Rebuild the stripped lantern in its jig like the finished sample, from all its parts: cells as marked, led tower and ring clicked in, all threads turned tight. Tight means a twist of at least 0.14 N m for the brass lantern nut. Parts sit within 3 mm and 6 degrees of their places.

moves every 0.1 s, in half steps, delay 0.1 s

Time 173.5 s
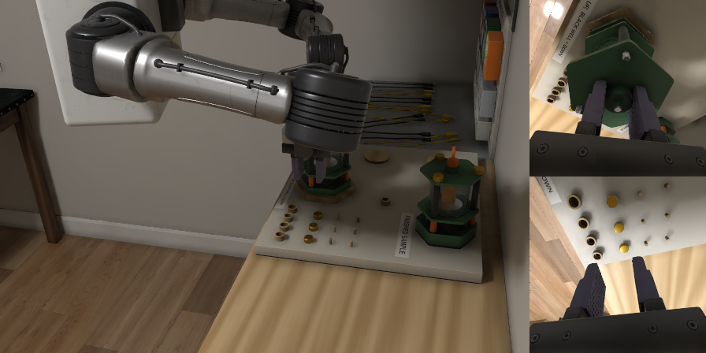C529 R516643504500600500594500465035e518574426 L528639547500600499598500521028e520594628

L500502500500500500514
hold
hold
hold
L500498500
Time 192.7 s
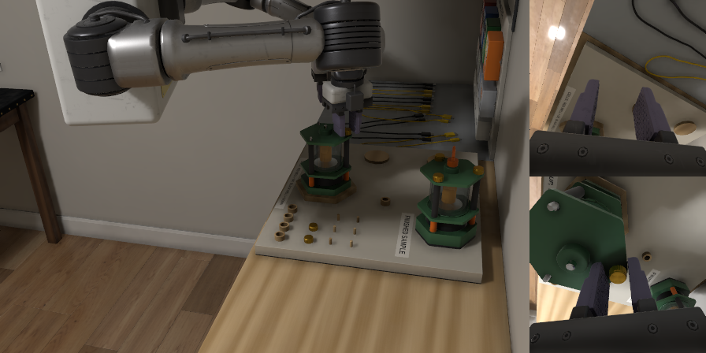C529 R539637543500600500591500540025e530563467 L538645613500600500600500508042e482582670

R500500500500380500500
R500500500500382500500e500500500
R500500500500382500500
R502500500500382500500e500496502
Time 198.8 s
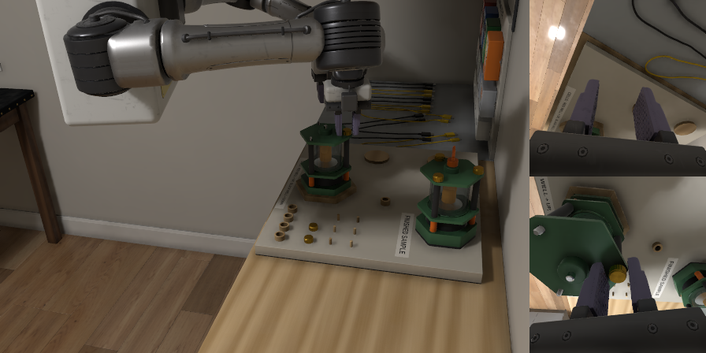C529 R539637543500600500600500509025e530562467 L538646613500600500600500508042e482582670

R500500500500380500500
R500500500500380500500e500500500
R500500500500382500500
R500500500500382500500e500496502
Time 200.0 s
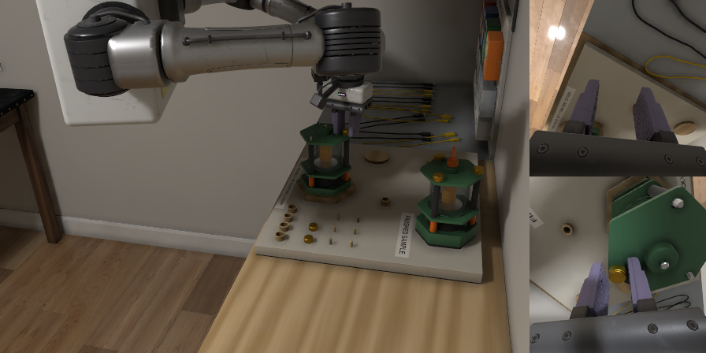C529 R539637543500600500411500545023e530564467 L538645613500600500600500508042e482582670

hold
R500500500
R500500500500500500494
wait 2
R500500500500548500500
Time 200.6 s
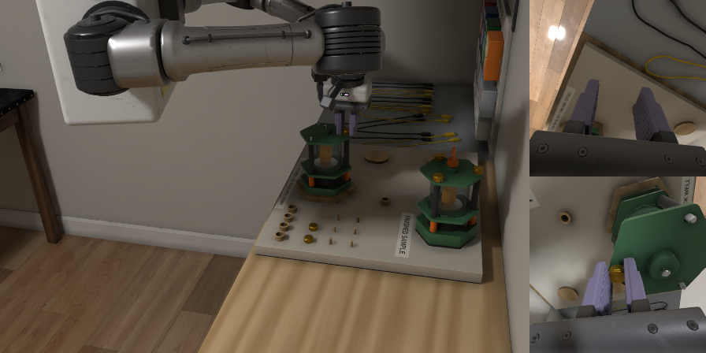C529 R539637543500600500406500533017e530564467 L538646613500600500600500508042e482582670

R500500500500598500500e500494502
R500500500500618500500
R500500500500618500500
R500500500500618500500e500498500
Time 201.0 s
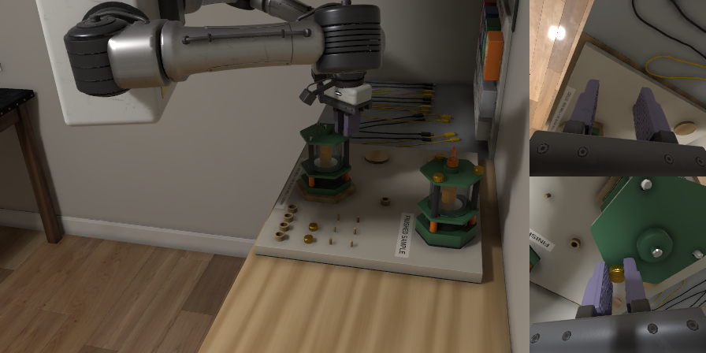C529 R539637543500600500447500585017e530563467 L538646613500600500600500508042e482582670

R500500500500618500500
R500500500498618500500e500496502
R500500500500620500500
R500500500500620500500e500492502
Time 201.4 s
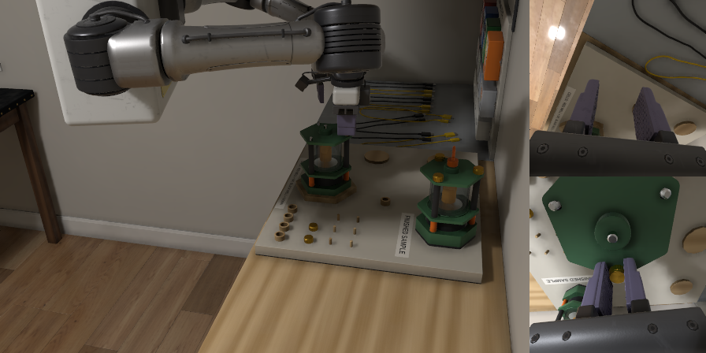C529 R539637544500600500530500595017e530563467 L538646613500600500600500508042e482582670

R500500500500618500500
R500500500500618500500
R500500500500620502500e500498502
R500500500500620502500
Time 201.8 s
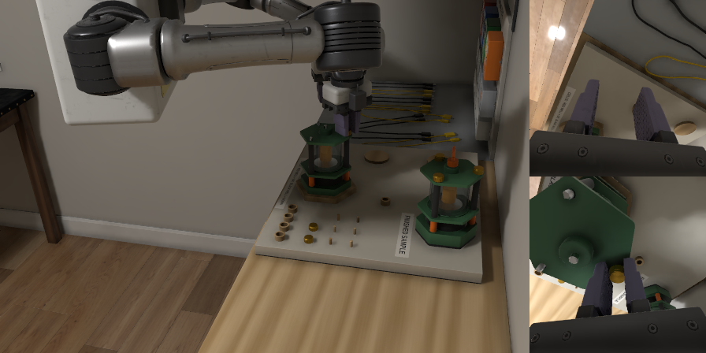C529 R539637544500600500592500539017e530563467 L538646613500600500600500508042e482582670

R500500500500618500500
R500500500500618500500e500494502
R500500500500618500500
R500500500500620500500
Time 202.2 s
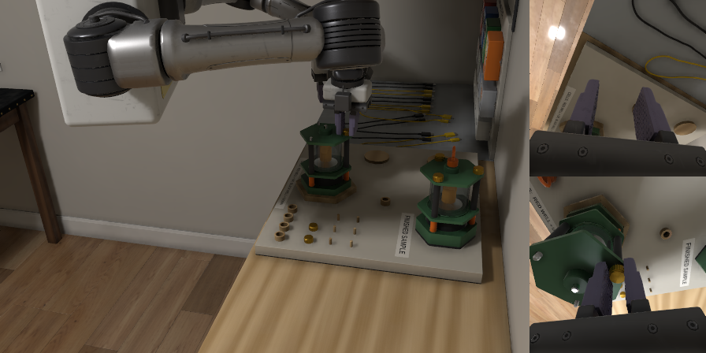C529 R540637544500600500589500454017e530562468 L538645613500600500600500508042e482582670

R500500500500620500500e500496502
R500500500500618500500
R500500500500618500500e500494502
R500500500500620500500
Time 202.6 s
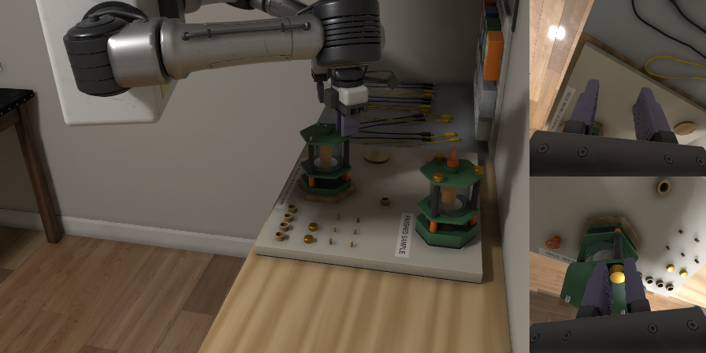C529 R540637543500600500523500403017e530561468 L538646613500600500600500508042e482582670

R500500500500620500500e500496502
R500500500500618500500e500492504
R500500500500618500500
R500500500500620500500e500496502
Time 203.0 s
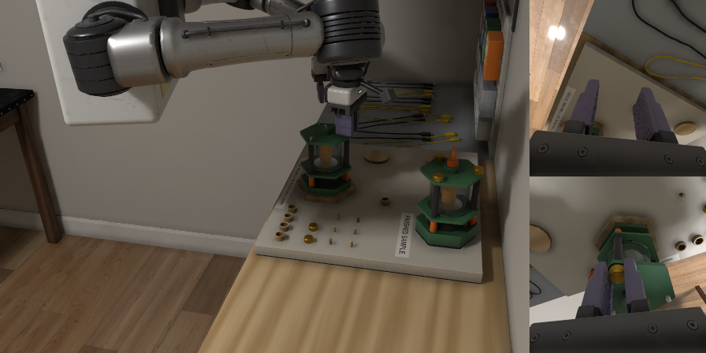C529 R540637543500600500440500420017e529560469 L538646613500600500600500508042e482582670

R500500500500612500510
R500500500500570500508
R500500500500526500500
hold
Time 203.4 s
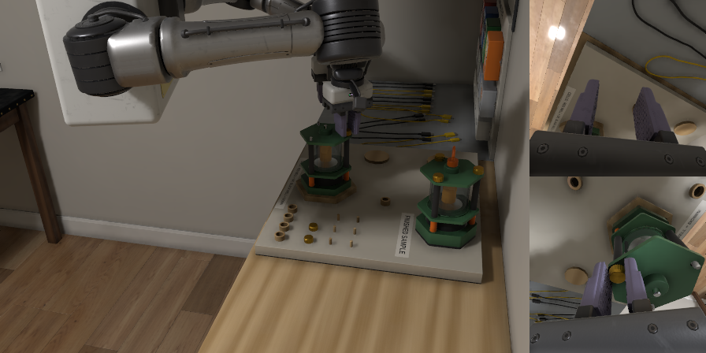C529 R540637543500600500404500471023e529560469 L538646613500600500600500508042e482582670

R500500500500492500500e500492504
R500500500500452500500e500496502
R500500500500410500500
R500502500500390500500
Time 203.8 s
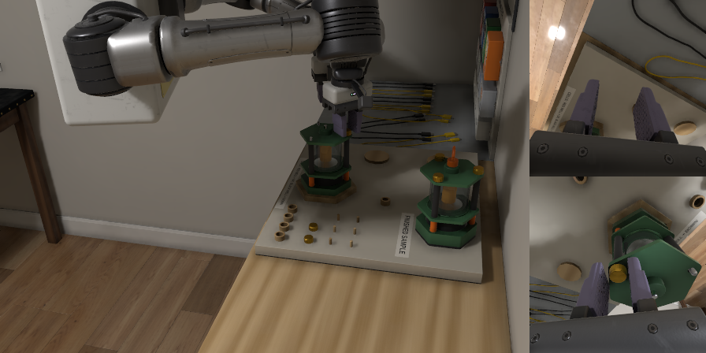C529 R540637544500600500413500451025e529559469 L538645613500600500600500508042e482582670

R500500500500384500500e500504498
R500500500500384500500
R500500500500384500500e500502500
R500500500500384500500
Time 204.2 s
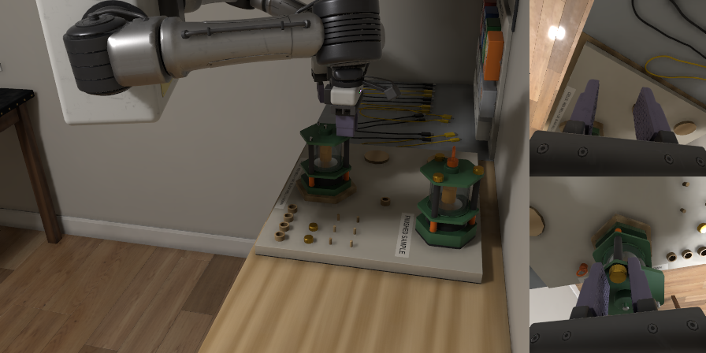C529 R540637543500600500479500402025e530561468 L538646613500600500600500508042e482582670

R500498500500384500500e500500500
R500498500500384500500
R500500500500384500500
R500502500500384500500e500506498
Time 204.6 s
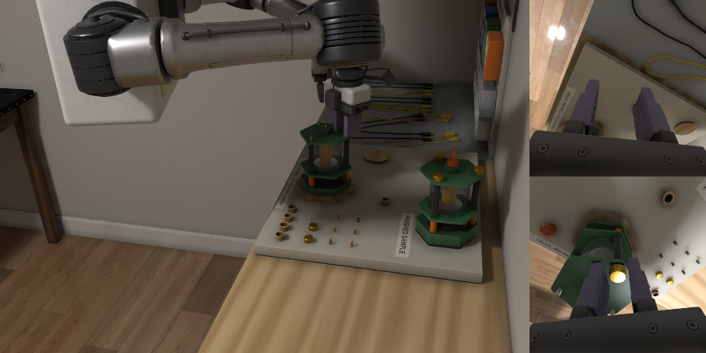C529 R540637543500600500560500420025e529561468 L538645613500600500600500508042e482582670

R500500500500384500500
R500500500500382500500e500502500
R500500500500382500500
R500500500500384500500e500500500
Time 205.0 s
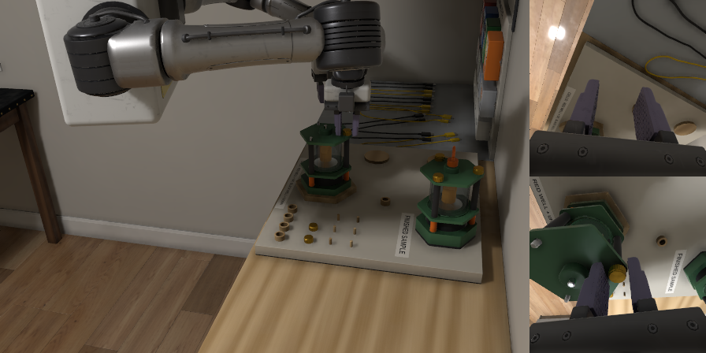C529 R540637543500600500600500493025e530562467 L538646613500600500600500508042e482582670

R500500500500384500500
R500500500500384500500
R500500500500384500500e500500500
R500500500500384500500
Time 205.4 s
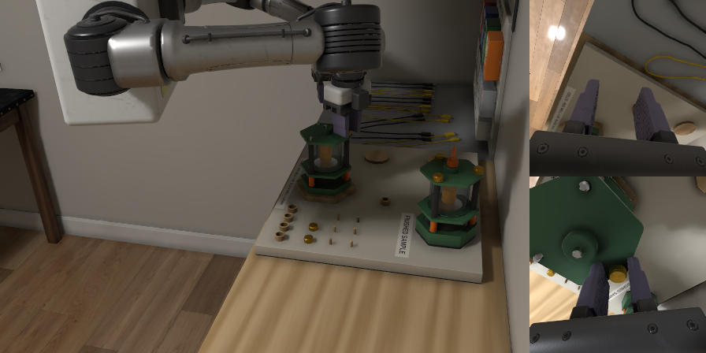C529 R539637543499600500572500570025e530563467 L538646613500600500600500508042e482582670

R500498500500384498500
R500500500500384500500e500502500
R500500500500384500483
R500500500500384500500e500498500 Le502498500
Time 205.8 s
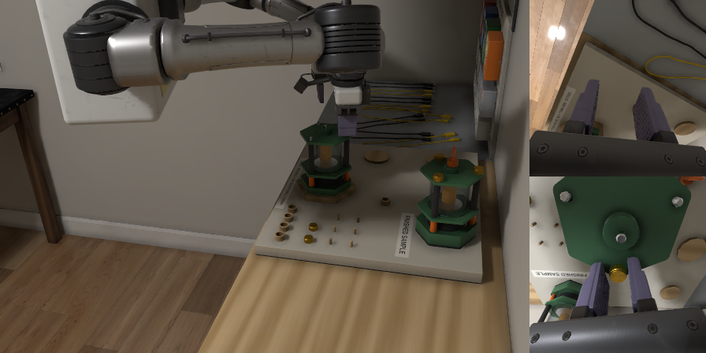C529 R539637543500600500495500600025e530563467 L538646613500600500600500508042e482582670

R500500500500392500500
R500500500500430500500
hold
R500500500500496500500
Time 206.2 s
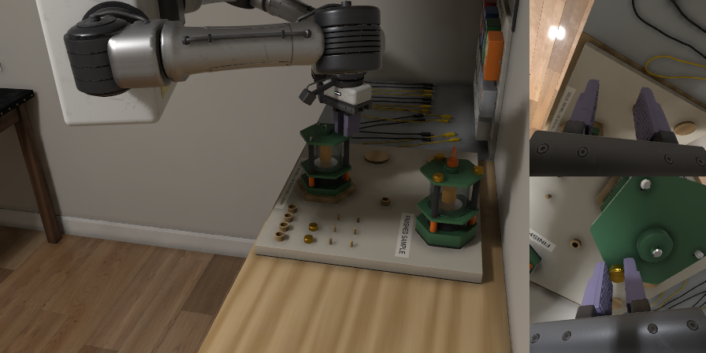C529 R539637543500600500437500578017e530564467 L538645613500600500600500508042e482581670

hold
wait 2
R500500500500542500500
R500500500500584500500e500492502
R500500500500604500500
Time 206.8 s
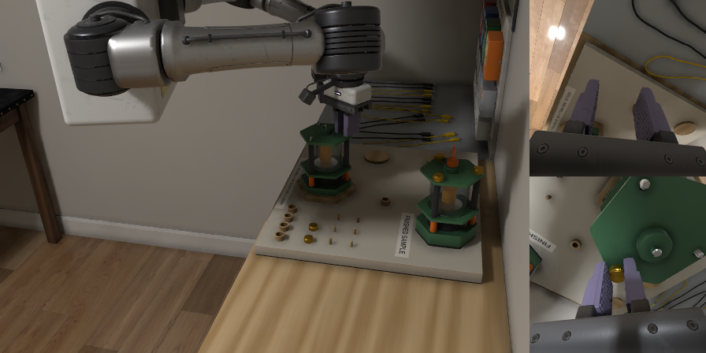C529 R539637543500600500446500584017e530564467 L538646613500600500600500508042e482581670

R500500500500604500500
R500500500500604500500
R500500500500604500500e500496502
R500500500500606500500
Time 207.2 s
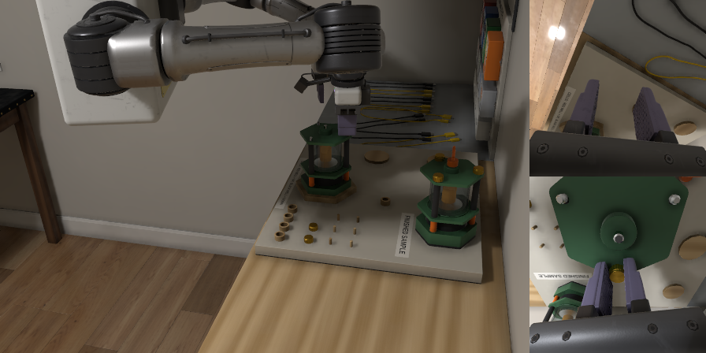C529 R539637543500600500519500598017e530564467 L538646613500600500600500508042e482581670

R500500500500598500500
R500500500500562500500
hold
R500500500500504500500
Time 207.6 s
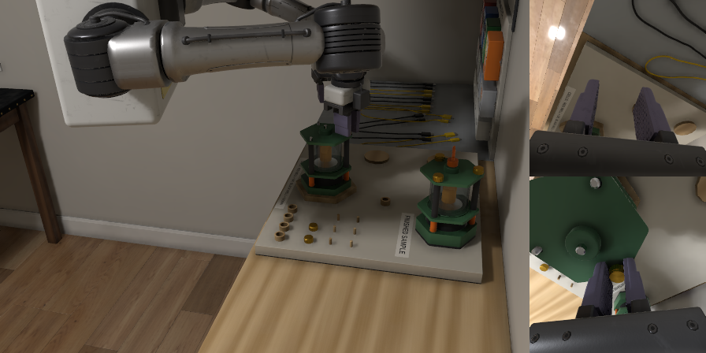C529 R539637543500600500574500567017e530563467 L538645613500600500600500508042e482582670

hold
hold
R500500500500540500500e500490502
R500500500500580500500
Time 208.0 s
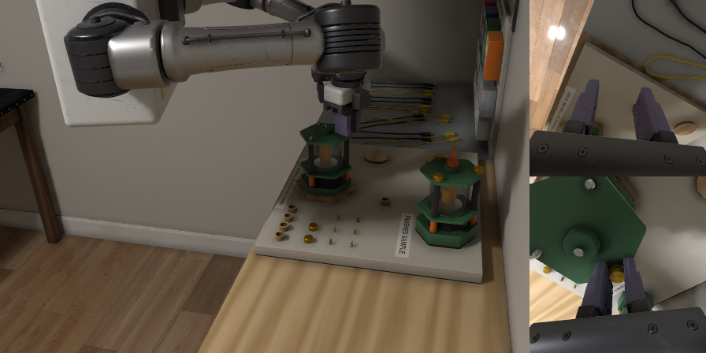C529 R539637543500600500577500564017e530563467 L538646613500600500600500508042e482582670

R500500500500598500500
R500500500500600500500
R500500500500600500500e500494502
R500500500500600500500
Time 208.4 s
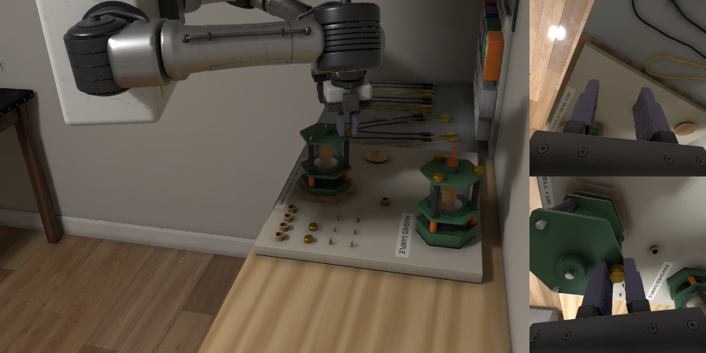C529 R540637543500600500600500498017e530563467 L538646613500600500600500508042e482581670

R500500500500600500500
R500500500500600500500e500496502
R500500500500600500500
R500500500500600500500
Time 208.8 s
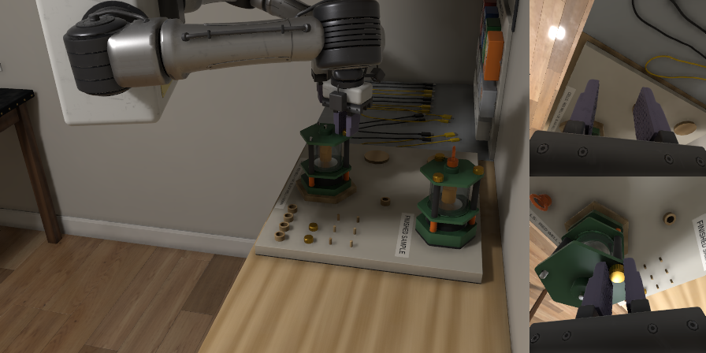C529 R539637543500600500573500432017e530562468 L538645613500600500600500508042e482581670

R500500500500600500500e500492504
R500500500500600500500
R500498500500600500500
R500498500500596500500
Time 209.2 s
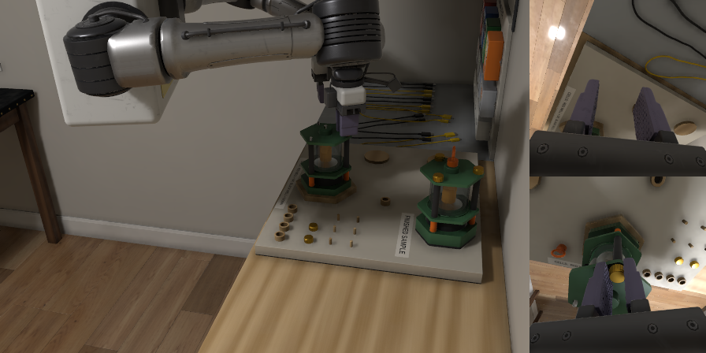C529 R539637543500600500509500400017e529561468 L538646613500600500600500508042e482581670

R500500500500574500500e500494502
R502498500500550500500
R500498500500538500500
R500500500500486500500 L500500500
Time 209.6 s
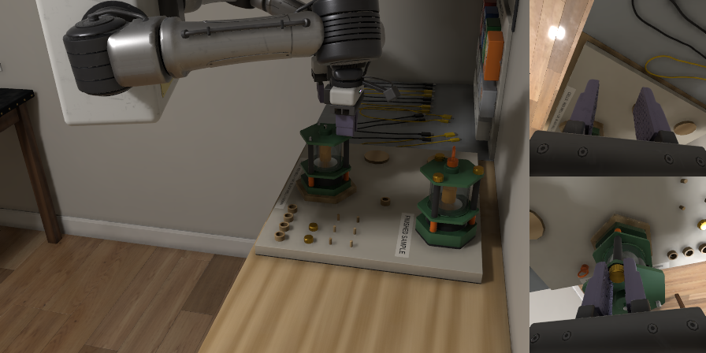C529 R539637543500600500462500407017e529560469 L538646613500600500600500508042e482581670

hold
hold
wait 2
R500500500500498500510
R500500500500498500508
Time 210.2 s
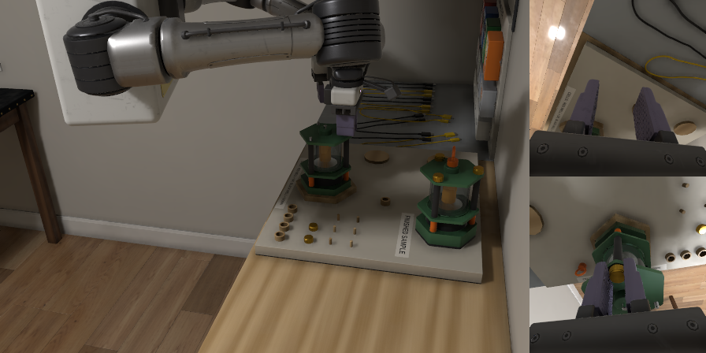C529 R539637543500600500470500405017e530561468 L538645613500600500600500508042e482581670

hold
hold
hold
hold
R500486500
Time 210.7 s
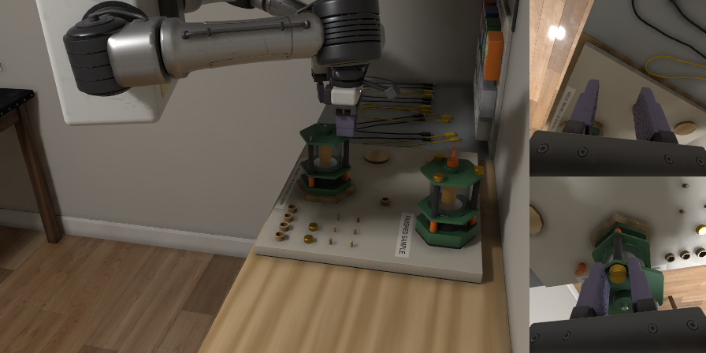C529 R539637543500600500471500404025e530561468 L538645613500600500600500508042e482581670

R500464500500498500500
R495450491500482500511
R488452479500456500500
R483466466500432500500e495476465
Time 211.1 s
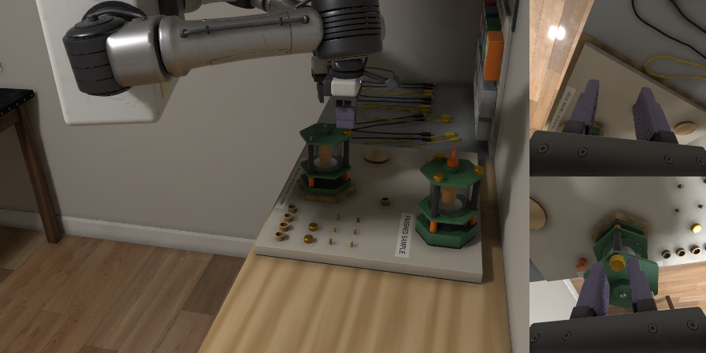C529 R539631543500600500476500403025e529557467 L538645613500600500600500508042e482581670

R480486462500416500500e496486463
R476502459500408500500e496498461
R476512457500406502500e496506461
R476518457500408502500e494506459
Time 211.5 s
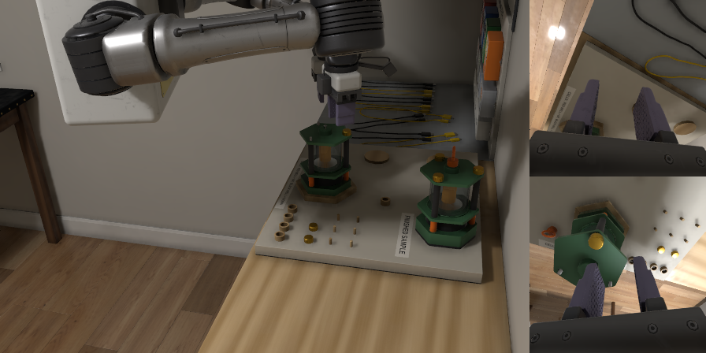C529 R535627535501600500533500406036e528554458 L538645613500600500600500508042e482581670

R476522457500408500500e494508461
R476526457500408500500e494514461
R476530459500406500500e494512463
R476536457500406500500e493514467
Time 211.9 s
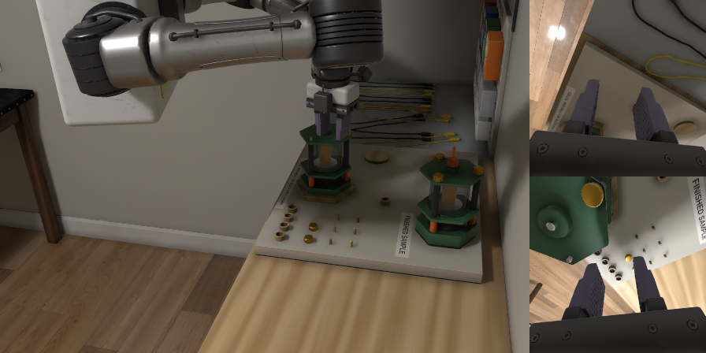C529 R530631526500600500585500447036e527556450 L538645613500600500600500508042e482581670

R476538457498408500500e493516467
R478542458498408500500e493518471
R478548460500406500500e493518473
R476554457500406500500e494516479
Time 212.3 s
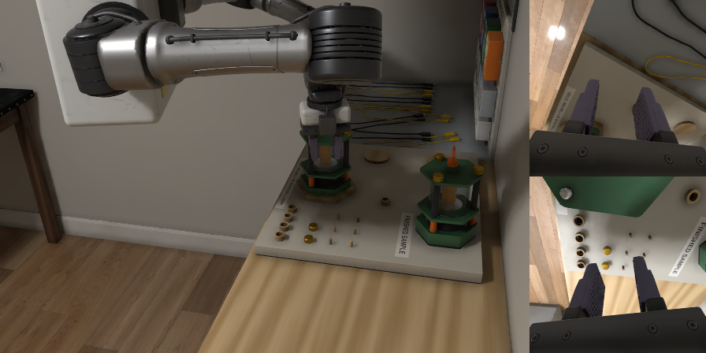C529 R525640517500600500599500513036e525559443 L538646613500600500600500508042e482582670

R476562457500408500500e496518483
R478576462500414500500e497532488
R479592466500424502500e497550490
R484588474500444500500e493566485
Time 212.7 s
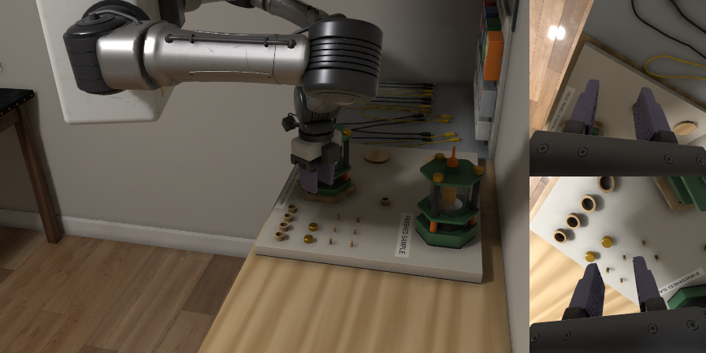C529 R520653509500600500570500572036e524564439 L538646613500600500600500508042e482581670

R493568487500472500500e491566489
R498542496
R502516500
R502504500500500498500
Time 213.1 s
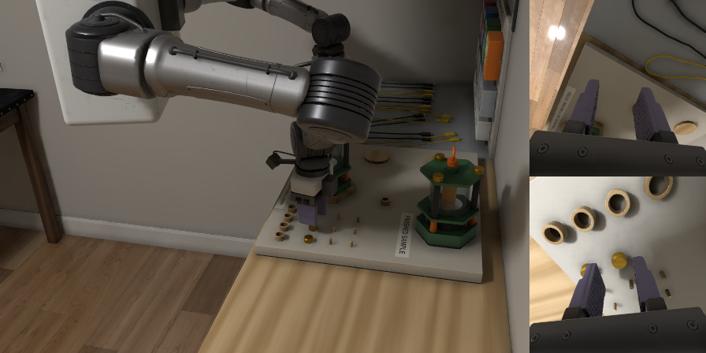C529 R517668505499600500549500587036e523576437 L538645613500600500600500508042e482581670

hold
hold
R500510500
R500522500
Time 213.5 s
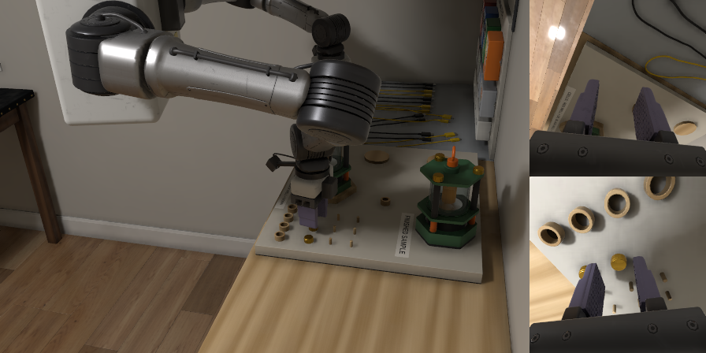C529 R518669505500600500549500587036e523577437 L538645613500600500600500508042e482581670

R500526500
R500522502
R500514500
hold
